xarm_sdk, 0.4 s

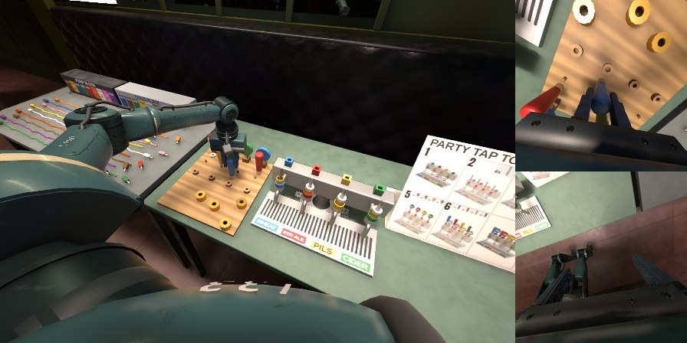R 309 -368 384, 0 0 -100, 0 -100 0, 110. L 508 405 86, 0 0 -100, -42 91 0, 29. Base. Head 32 45. Camera 99 43 586, 60 37 -71, 52 -85 0
right.set_servo_cartesian([309.3, -368.0, 383.9, 180.0, 0.0, 0.0])
right.set_gripper_position(850)
left.set_servo_cartesian([507.8, 405.0, 85.6, 179.7, 0.0, -155.4])
left.set_gripper_position(220)
base.move(0.0, 0.0, 0.0)
head.move(31.6, 45.0)

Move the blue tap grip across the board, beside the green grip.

right.set_servo_cartesian([309.0, -368.0, 383.9, 180.0, 0.0, 0.0])
left.set_gripper_position(344)
head.move(31.5, 45.0)
